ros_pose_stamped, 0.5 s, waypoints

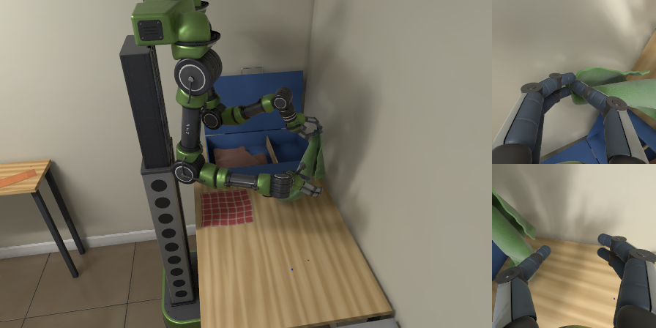R 498 -206 1069, 84 22 -50, 26 -97 0, 71, tips 0 -45 146, 12 43 147, -12 44 146. L 578 4 1189, 89 -1 -46, -46 -13 -88, 0, tips 0 5 142, 12 -7 144, -12 -9 145. Base. Camera 64 -1236 1963, 12 80 -59, 99 -16 -1
right_pose: {position: {x: 0.4979, y: -0.2065, z: 1.0688}, orientation: {x: -0.860, y: -0.112, z: -0.494, w: 0.064}}
right_gripper: {position: 0.0711}
right_thumb: {thumb_x: 0.0000, thumb_y: -0.0447, thumb_z: 0.1455}
right_index: {index_x: 0.0115, index_y: 0.0434, index_z: 0.1465}
right_middle: {middle_x: -0.0115, middle_y: 0.0435, middle_z: 0.1464}
left_pose: {position: {x: 0.5781, y: 0.0035, z: 1.1889}, orientation: {x: -0.642, y: 0.566, z: -0.394, w: 0.336}}
left_gripper: {position: 0.0000}
left_thumb: {thumb_x: 0.0000, thumb_y: 0.0051, thumb_z: 0.1417}
left_index: {index_x: 0.0115, index_y: -0.0067, index_z: 0.1443}
left_middle: {middle_x: -0.0115, middle_y: -0.0087, middle_z: 0.1447}
base: {forward: 0.0000, left: 0.0000, turn_left: 0.000}

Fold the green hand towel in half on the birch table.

right_gripper: {position: 0.0714}
right_thumb: {thumb_x: 0.0000, thumb_y: -0.0444, thumb_z: 0.1455}
right_index: {index_x: 0.0115, index_y: 0.0437, index_z: 0.1466}
right_middle: {middle_x: -0.0115, middle_y: 0.0439, middle_z: 0.1464}
left_pose: {position: {x: 0.5787, y: 0.0062, z: 1.2464}, orientation: {x: -0.547, y: 0.609, z: -0.465, w: 0.338}}
left_thumb: {thumb_x: 0.0000, thumb_y: -0.0115, thumb_z: 0.1326}
left_index: {index_x: 0.0115, index_y: 0.0078, index_z: 0.1373}
left_middle: {middle_x: -0.0115, middle_y: 0.0069, middle_z: 0.1374}
base: {forward: 0.0001, left: -0.0002, turn_left: 0.000}
